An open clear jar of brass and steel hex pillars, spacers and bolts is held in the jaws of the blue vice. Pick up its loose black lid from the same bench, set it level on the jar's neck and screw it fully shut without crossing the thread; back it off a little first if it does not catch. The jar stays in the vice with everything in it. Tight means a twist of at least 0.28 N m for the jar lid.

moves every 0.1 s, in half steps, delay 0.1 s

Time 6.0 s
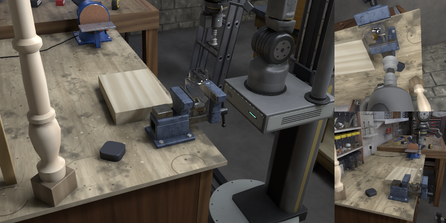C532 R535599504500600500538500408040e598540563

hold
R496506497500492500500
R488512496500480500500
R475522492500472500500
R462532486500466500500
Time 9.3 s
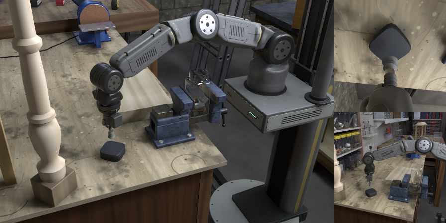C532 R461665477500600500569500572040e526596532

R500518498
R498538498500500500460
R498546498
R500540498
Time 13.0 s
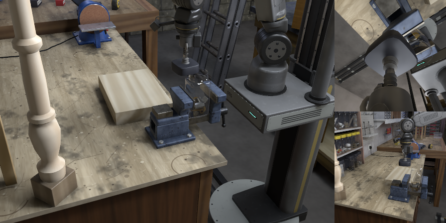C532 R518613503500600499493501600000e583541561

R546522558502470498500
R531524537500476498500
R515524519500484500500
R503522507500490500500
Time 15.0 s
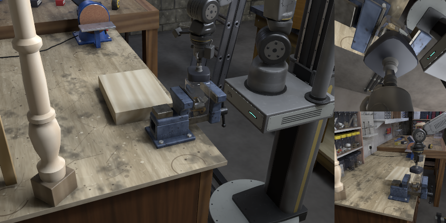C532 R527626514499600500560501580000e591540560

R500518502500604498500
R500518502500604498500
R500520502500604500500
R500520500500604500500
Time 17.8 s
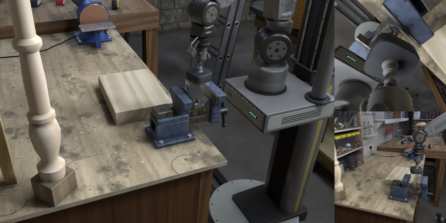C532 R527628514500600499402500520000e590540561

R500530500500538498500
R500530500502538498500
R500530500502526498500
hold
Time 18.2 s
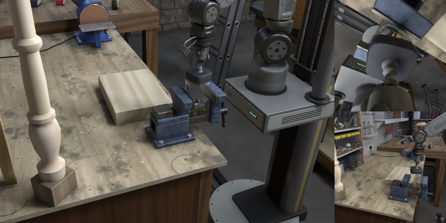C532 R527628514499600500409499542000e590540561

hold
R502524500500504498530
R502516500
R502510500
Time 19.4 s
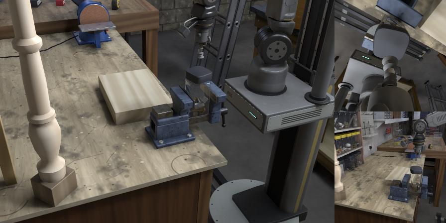C532 R527610514500600500410500543040e598540561

R500462500
R498480500
hold
hold
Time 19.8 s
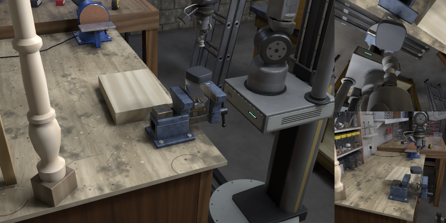C532 R527604514500600500410500543040e599540561

hold
hold
hold
hold
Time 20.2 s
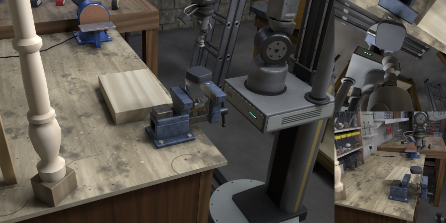C532 R527605514500600500410500543040e599540561

hold
hold
hold
hold
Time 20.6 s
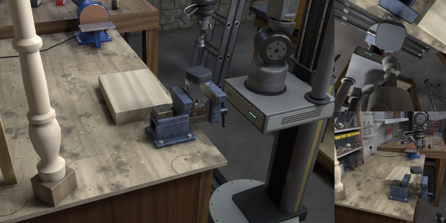C532 R527605514500600500410500543040e599540561

done
